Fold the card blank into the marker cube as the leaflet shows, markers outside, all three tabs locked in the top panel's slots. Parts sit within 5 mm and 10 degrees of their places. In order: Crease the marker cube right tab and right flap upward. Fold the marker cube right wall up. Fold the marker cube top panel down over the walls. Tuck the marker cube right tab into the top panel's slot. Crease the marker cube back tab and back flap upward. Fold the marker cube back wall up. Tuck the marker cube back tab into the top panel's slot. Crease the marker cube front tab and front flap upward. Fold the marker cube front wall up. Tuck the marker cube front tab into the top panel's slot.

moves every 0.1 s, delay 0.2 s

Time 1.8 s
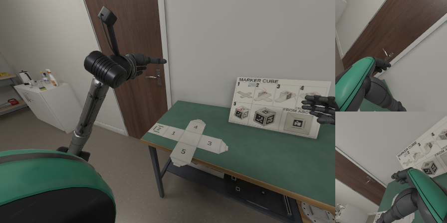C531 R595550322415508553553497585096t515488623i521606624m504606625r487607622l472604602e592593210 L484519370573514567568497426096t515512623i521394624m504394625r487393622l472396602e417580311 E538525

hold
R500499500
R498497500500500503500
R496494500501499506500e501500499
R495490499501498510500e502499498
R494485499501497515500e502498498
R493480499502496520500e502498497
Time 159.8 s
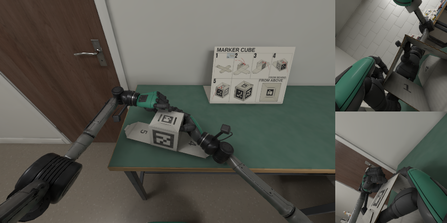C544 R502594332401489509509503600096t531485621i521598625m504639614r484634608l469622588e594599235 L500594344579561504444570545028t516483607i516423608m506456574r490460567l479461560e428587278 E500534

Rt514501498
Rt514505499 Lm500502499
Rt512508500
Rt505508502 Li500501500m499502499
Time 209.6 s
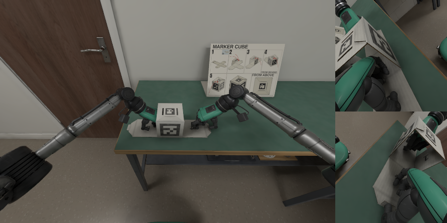C544 R541618340504600500400504502029t516516607i516577608m506543574r490540566l479539559e602572270 L484619340495600501400495501027t516482607i516424606m506456575r490460567l479461560e412578278 E500534

R500502502500500509500t499501500
hold
Rt500501500
hold
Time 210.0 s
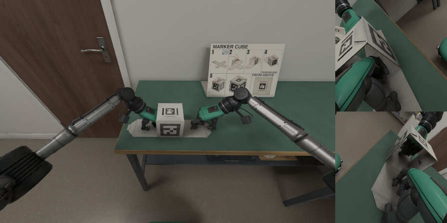C544 R540618341490599500401490502027t516518606i516577608m506543574r490540566l479539559e602575268 L484619340495600501400495501027t516482607i516424606m506456575r490460567l479461560e412578278 E500534

hold
R502502501500500497500
R504500501500500494500t500500499
R507498501499500494500t500499500
R508498501499500496500
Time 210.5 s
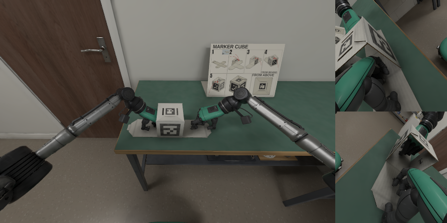C544 R540618340493600501400493502026t516519606i516577608m506543574r490540566l479539559e603575268 L484619340495600501400495501027t516482607i516424606m506456575r490460567l479461560e412578278 E500534

R509500501
R508501501500500501500
R506504502500500503500
R503507502500500504500
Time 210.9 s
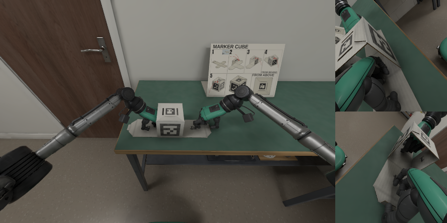C544 R544617340498600500400498502027t516518606i516577608m506543574r490540566l479539559e603573268 L484619339495600501400495501027t516482607i516424606m506456575r490460567l479461560e412578278 E500534

R499506501500500504500
R497503501500500503500
R497498502
R497494502
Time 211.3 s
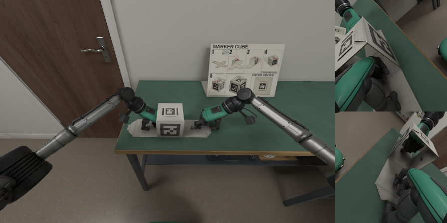C544 R544619340492600500400492502028t516517606i516577608m506543574r490540566l479539559e604574267 L484619339495600501400495501027t516482607i516424606m506456575r490460567l479461560e412578278 E500534

R497488501
R496484501500500498500t500501500
R494480501500500497500
R492477501499500496500e500489509
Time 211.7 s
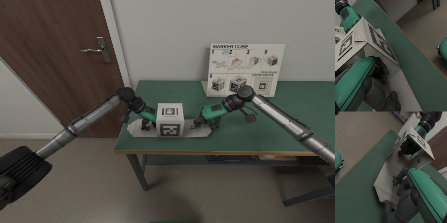C544 R543615340492600501400492502029t516516607i516577608m506543574r490540566l479539559e604574267 L484619339495600501400495501027t516482607i516424606m506456575r490460567l479461560e412578278 E500534

R488475501499500496500t500502499
R485475502499499495500
R482476501500499496500
R481478501500500498500t500502498
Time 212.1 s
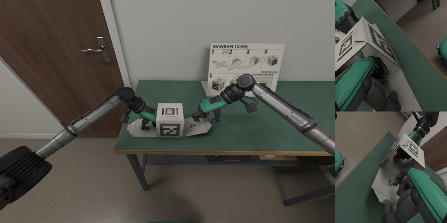C544 R540606340497600500400497502029t516516607i516577608m506543574r490540566l479539559e604569270 L484619339495600501400495501027t516482607i516424606m506456575r490460567l479461560e412578278 E500534

R480482501499500499500
R483486501499500500500t500503499
R495490501500500503500t500502499
R509496501500500506500t500502499
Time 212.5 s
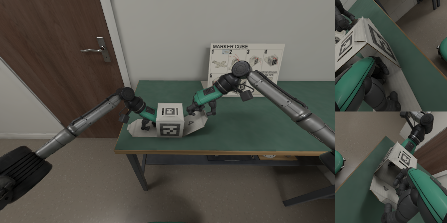C544 R533595341502600500400502502028t516517607i516577608m506543574r490540566l479539559e600567276 L484619340495600501400495501027t516482607i516424606m506456575r490460567l479461560e412578278 E500534

R522507501500500508500
R528520501500500509500t500499500
R527533501499500510500t500498501
R522541501499500509500
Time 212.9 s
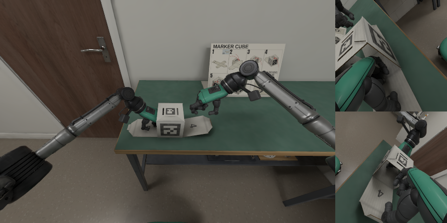C544 R538595340493600501400493502026t516519606i516577608m506543574r490540566l479539559e603567273 L484618339495600501400495501027t516482607i516424606m506456575r490460567l479461560e412578278 E500534

R514539501500500507500
R506531501500500505500e500508493
R502517501500500503500
hold
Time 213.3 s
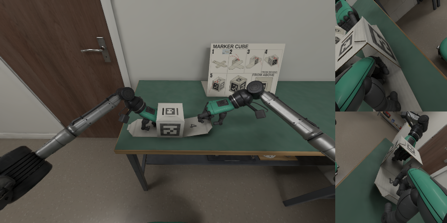C544 R545609340482598500402482502028t516517607i516577608m506543574r490540566l479539559e606573266 L484618339495600501400495501027t516482607i516424606m506456575r490460567l479461560e412578278 E500534

hold
R500501502 Li498486506
hold
R500502501
R500508501
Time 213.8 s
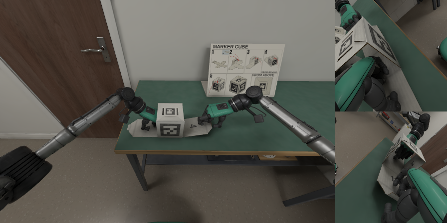C544 R545613340479598501402479502028t516517607i516577608m506543574r490540566l479539559e606574265 L484619340495600501400495501027t516482607i516424606m506456575r490460567l479461560e412578278 E500534

R500513501
R499512501
R497507502
R494503502
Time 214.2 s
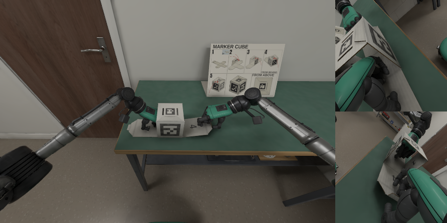C544 R545615340479598500402479502028t516517607i516577608m506543574r490540566l479539559e605575265 L484619340495600501400495501027t516482607i517424607m506456575r490460567l479461560e412578278 E500534

R492501501 Li497486505
R491500501500500496500
R491500502500500492500
R492500502500500488500
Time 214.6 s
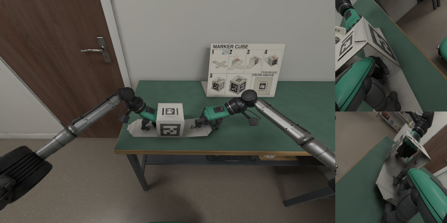C544 R542617340479598500402479502028t516517607i516577608m506543574r490540566l479539559e604576265 L484619340495600501400495501027t516482607i517424607m506456575r490460567l479461560e412578278 E500534

R494501501499500485500
R496502501499500484500
R496504501499500483500t499501499
R497505501499499482500t499502498i499503502
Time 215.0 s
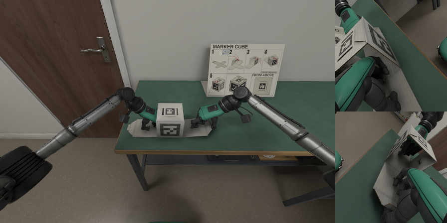C544 R540617341495600500400495502028t517516607i516575606m506543574r490540566l479539559e602574269 L484619340495600501400495501027t516482607i516424606m506456575r490460567l479461560e412578278 E500534

R497505501499499483500
R495504500500500489500t499502498i499505503
R491503500t499502498i499506503
R489503501i499506503
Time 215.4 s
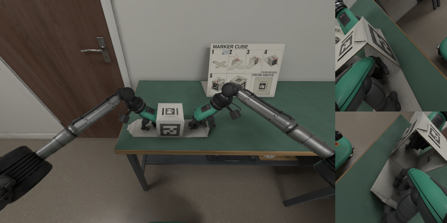C544 R540618341519598500402519501027t516517607i517573606m506543574r490540566l479539559e599571274 L484619340495600501400495501027t516482607i516424606m506456575r490460567l479461560e412578278 E500534

R490503501i499507503 Li497485505
R498501501499500501500
R505498501500500504500i499507502
R510492501500500508500
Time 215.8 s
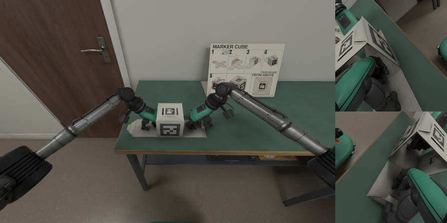C544 R537617341522598500402522502026t516518606i516574607m506543574r490540566l479539559e597571276 L484619340495600501400495501027t516482607i516424606m506456575r490460567l479461560e412578278 E500534

R512485501500500512500
R516477500500500515500t500499500i500497499
R522474499500501515500i500496498
R535481496500504514500t500498501e525492477
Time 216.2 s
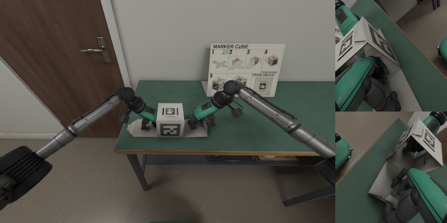C544 R539614340511599500401511502028t516519606i516581609m506543574r490540566l479539559e601571273 L484619339495600501400495501027t516482607i516424606m506456575r490460567l479461560e412578278 E500534

R547490492500506512500i500498499
R554497489501508510500i500499500
R554501489501509508500
R549502489500508507500
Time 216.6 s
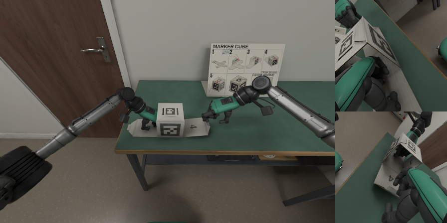C544 R552605338491600501401490507028t516517606i516577607m506543574r490540566l479539559e611568263 L484618339495600501400495501027t516482607i516424606m506456575r490460567l479461560e412578278 E500534

R544502491500507507500
R535502493500505505500
R525502496500504503500
R513502499 Li497486506
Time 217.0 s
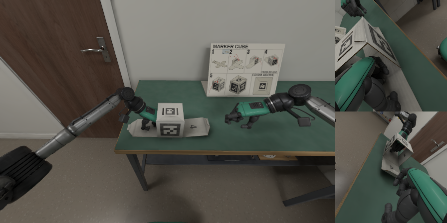C544 R573605333479598505404479518028t516517607i516577607m506543574r490540566l479539559e620563249 L484618339495600501400495501027t516482607i516424606m506456575r490460567l479461560e412578278 E500534

hold
R500501501499500500500
R500501501
Rt501500500
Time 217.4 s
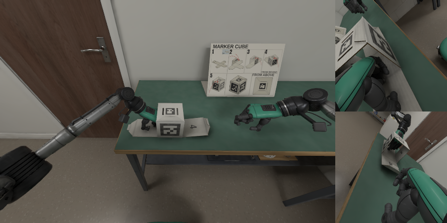C544 R579605332477597506405476521028t516517607i516577607m506543574r490540566l479539559e622562245 L484618339495600501400495501027t516482607i516424607m506456575r490460567l479461560e412578278 E500534

Rt515507503i500508504m500500506r500500501
Rt539525501i501530508m499511531r499500517l500499506
Rt550546490i503553498m497554550r496527548l497508530
Rt538560475i507553486m498597529r493579546l487542544
Rt508561467i508533485m500597495r493598516l479574525
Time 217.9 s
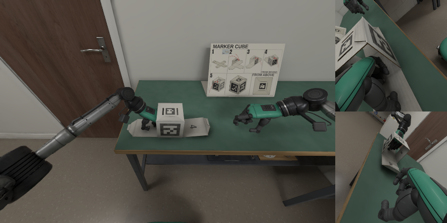C544 R579605332477597506405476522026t532524610i516587613m506544585r490539570l479539561e622562245 L484618339495600501400495501027t516482607i516424607m506456575r490460567l479461560e412578278 E500534

Rt492544472i508515489m501559476r496577484l483573496 Li497486505
Rt485525484i505506495l494544481
Rt489509495m500505494r500511490l500513491
R500503501t493503501r500504496l501505495
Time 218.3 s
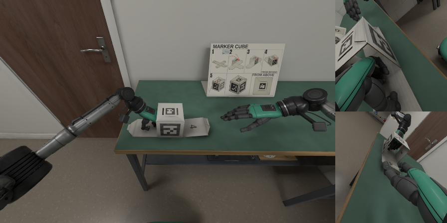C544 R579605332477597506405476522035t567594579i524641600m504648608r483634608l460606599e622562245 L484618339495600501400495501027t516482607i516424607m506456575r490460567l479461560e412578278 E500534

R498513501l501503497
R496525501t498500502e498505501
R494538502t499500500
R492545502
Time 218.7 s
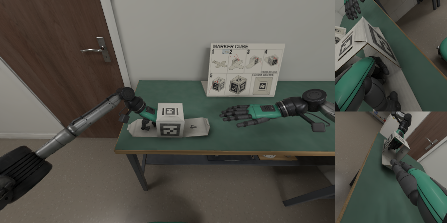C544 R579607332477597506405476522030t556604574i527644597m504653602r482645598l460622586e622562245 L484618339495600501400495501027t516482607i516424607m506456575r490460567l479461560e412578278 E500534

R487541501
R484528501 Li497485505
R483515501
R484506501
